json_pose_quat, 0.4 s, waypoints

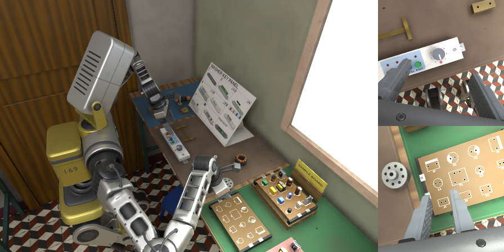R 428 -311 134, 43 0 -90, 0 -100 0, 25. L 358 79 176, 34 -16 -93, -42 -91 0, 80. Base. Camera 88 -790 932, 29 71 -64, 93 -38 0
{"right": {"position": [0.428, -0.311, 0.134], "rotation": [0.000, 0.975, -0.001, 0.221], "gripper": 0.025}, "left": {"position": [0.358, 0.079, 0.176], "rotation": [0.042, 0.959, -0.210, 0.186], "gripper": 0.080}, "base": [0.000, 0.000, 0.000]}

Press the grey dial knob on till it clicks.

{"done": true}
